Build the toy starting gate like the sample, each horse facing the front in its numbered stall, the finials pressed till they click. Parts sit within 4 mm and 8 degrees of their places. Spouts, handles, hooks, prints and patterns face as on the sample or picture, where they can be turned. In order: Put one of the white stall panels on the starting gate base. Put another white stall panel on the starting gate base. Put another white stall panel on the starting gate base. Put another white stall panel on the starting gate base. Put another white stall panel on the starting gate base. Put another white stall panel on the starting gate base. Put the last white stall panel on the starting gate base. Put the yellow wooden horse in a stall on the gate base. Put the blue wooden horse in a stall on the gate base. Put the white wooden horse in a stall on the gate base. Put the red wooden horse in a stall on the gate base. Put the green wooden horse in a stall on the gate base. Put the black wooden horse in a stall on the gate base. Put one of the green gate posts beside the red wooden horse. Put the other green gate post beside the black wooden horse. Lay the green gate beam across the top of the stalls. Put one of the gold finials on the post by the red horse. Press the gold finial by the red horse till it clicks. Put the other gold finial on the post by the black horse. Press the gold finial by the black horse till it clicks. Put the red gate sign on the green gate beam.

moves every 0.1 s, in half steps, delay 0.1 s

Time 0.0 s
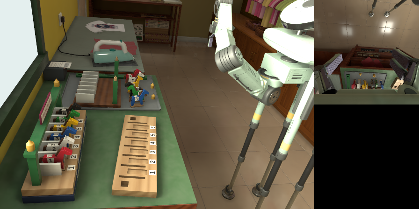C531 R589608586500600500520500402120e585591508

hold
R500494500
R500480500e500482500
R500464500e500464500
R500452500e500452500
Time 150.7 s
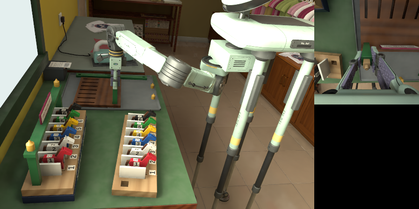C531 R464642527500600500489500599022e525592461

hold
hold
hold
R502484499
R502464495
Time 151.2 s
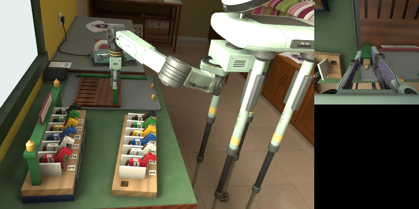C531 R464642527500600500489500599022e525592461

R503442479
R507428457
R513430432
R516440411500502500500
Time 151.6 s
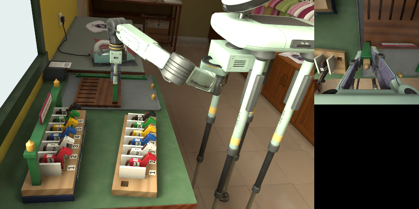C531 R465632523500600500489500599022e528588460

R519454399
R519464394499504498500
R519470390
R520474391
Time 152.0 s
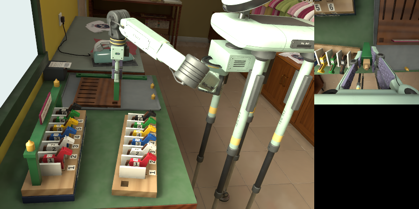C531 R469621503500600501490499600022e540587453

R521478389500502500500e548516471
R521482389500504500500e545516474
R520486391e541516479
R520486391497502499500e541508483
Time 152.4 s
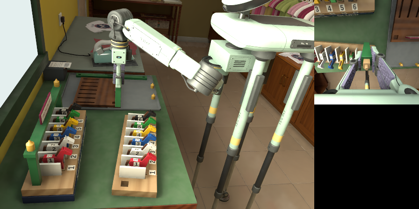C531 R473617480500600501492499600022e550590447

R519488390497502499500e548486493
R520488387498504501500e542482496
R520488391e532496494
R521488389500504500500e523504493
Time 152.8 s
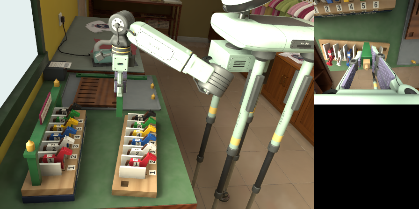C531 R478614458500600501494499600022e559589445

R520488387
R520488387497502499500
R519488390497502499500
R520490387498502501500
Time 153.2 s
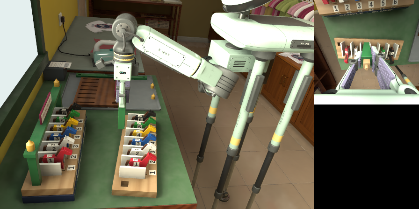C531 R482611435500600501496499600022e563590444

R520494387498504501500
R520504391
R518520397
R516540402497502499500
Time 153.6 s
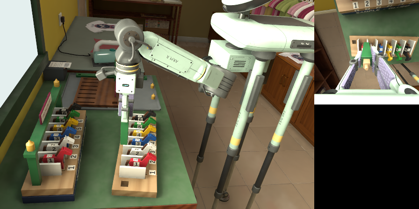C531 R487610412500600501498499600022e560590445

R511568424
R505584454498502501500
R501576479
R499554494
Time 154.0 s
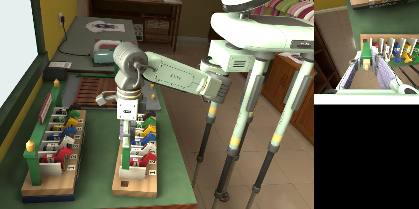C531 R490622397501600501500499600022e559596442

R498526501
hold
hold
hold
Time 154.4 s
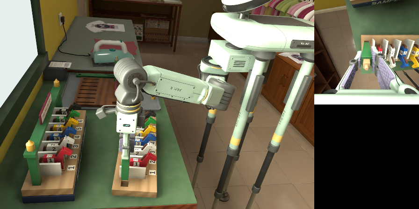C531 R490630396500600500500500600022e562599441

hold
R500514500
R500526500
R502530499
R500526500
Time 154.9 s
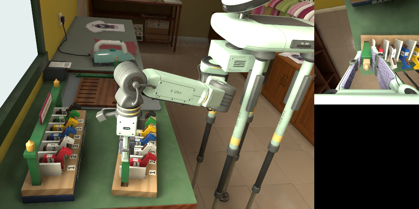C531 R490633396500600500500500600022e563601440

R500520500
R500518500
R500520500
R500522500
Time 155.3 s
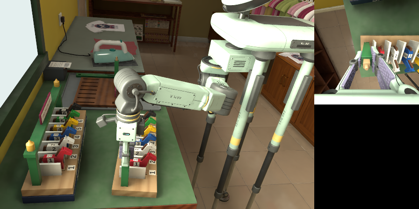C531 R490637396500600500500500600022e564603439

R500524500
R500526500
R499526498
R499524498
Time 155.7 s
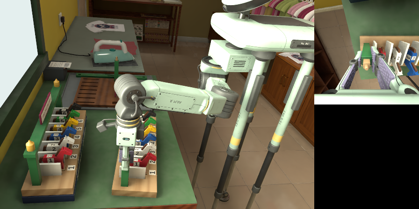C531 R490641396500600500500500600022e565605438

R499522498
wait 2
R499512498
R500504500500500500513
R500502500
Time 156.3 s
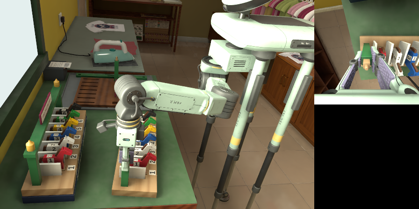C531 R490641396500600500500500600022e565606438

hold
hold
hold
hold
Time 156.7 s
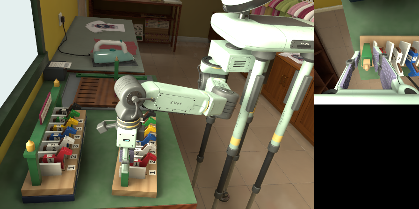C531 R490642396500600500500500600035e566606438

R500480500
R501456502
R498422505
R498404514
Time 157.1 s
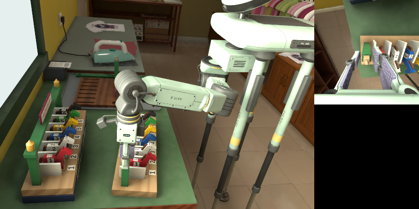C531 R490636396500600500500500600035e565604439

R493402541
R489414571500500500503
R485436595499498498503
R485454609
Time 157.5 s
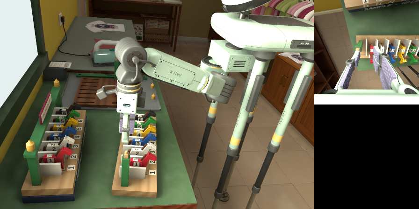C531 R488617406499600500500500600037e562594442

R483470614
R482480619503498501500
R481488619
R481494621
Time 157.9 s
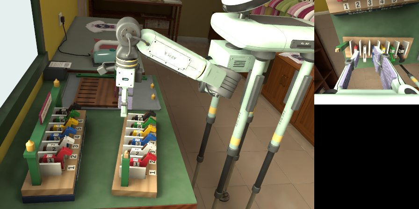C531 R484611429500600500498500600038e564589444

R480498622502498499500
R481502619
R480502622502498499500
R481504621
